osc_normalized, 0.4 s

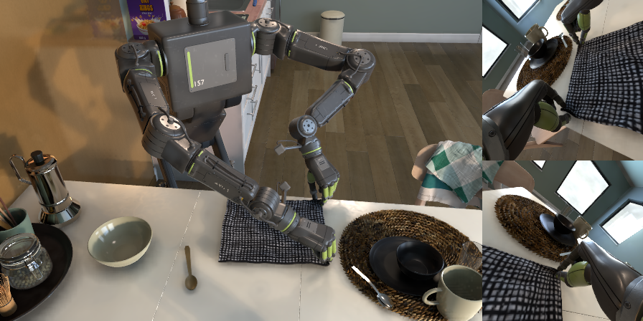R 659 47 25, 23 21 -95, 68 66 31, 0, tips 14 39 125, 16 53 126, 6 45 62, -10 43 56, -22 42 51. L 464 163 23, 0 -1 -100, -99 -12 0, 5, tips 15 -33 124, 15 -62 126, 6 -44 70, -10 -41 61, -21 -39 56. Camera 1182 -425 814, -74 35 -58, 45 89 -4

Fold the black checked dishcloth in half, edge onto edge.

[0.001, 0.001, 0.002, 0.000, 0.000, 0.000, 0.99, 0.000, 0.000, 0.000, 0.000, 0.000, 0.000, 0.000, 0.000, 0.000, 0.000, 0.000, 0.000, 0.000, 0.000, 0.000, -0.001, 0.009, 0.096, -0.004, -0.013, -0.306, 0.68, -0.002, -0.005, 0.000, 0.002, 0.010, 0.002, 0.001, 0.000, 0.016, 0.001, 0.002, 0.018, 0.000, 0.000, 0.000]
